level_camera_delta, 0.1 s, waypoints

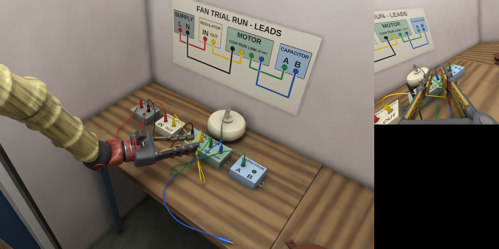R 15 634 635, 93 16 34, 30 23 -92, 25. Base. Camera 1597, 1 66 75, 100 -1 0

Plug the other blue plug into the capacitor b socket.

R497442467541529532505 B500500500
